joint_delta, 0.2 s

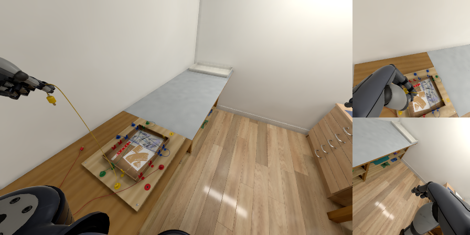R joints -1 128 26 112 113 -65 37, 460 -309 1279, 0 0 -100, 100 0 0, 96, tips 15 -12 123, 21 106 124, 4 106 125, -13 107 122, -28 104 102. L joints 71 127 -26 124 111 -89 106, 291 455 1300, 55 -42 -72, -21 -91 37, 0, tips 9 -45 121, 18 -44 122, 6 -45 63, -10 -43 56, -22 -42 51. Torso joints 722. Base. Head 20 40. Camera 130 29 1443, 72 26 -64, 34 -94 0

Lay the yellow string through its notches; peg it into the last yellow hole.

R498501500499500501500500 L503446498458488545466500t507500501i500499500m500500500r499501500l500500500 B500500500
